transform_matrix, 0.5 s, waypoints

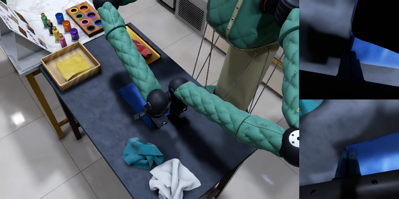R 643 170 14, 1 -10 -100, 11 -99 10, 2. L 532 158 15, 1 -9 -100, 12 -99 9, 2. Base. Camera 992 712 1104, -30 -50 -81, -86 51 0
right matrix: 0.994 0.113 0.006 0.643 0.113 -0.989 -0.099 0.170 -0.005 0.099 -0.995 0.014; gripper: 0.002
left matrix: 0.993 0.116 0.012 0.532 0.117 -0.989 -0.093 0.158 0.001 0.093 -0.996 0.015; gripper: 0.002
base: 0.000 0.000 0.000

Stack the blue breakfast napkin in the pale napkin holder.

right matrix: 0.994 0.113 0.008 0.643 0.113 -0.989 -0.098 0.168 -0.003 0.099 -0.995 0.015; gripper: 0.000
left matrix: 0.993 0.117 0.011 0.532 0.117 -0.989 -0.093 0.156 0.000 0.094 -0.996 0.016
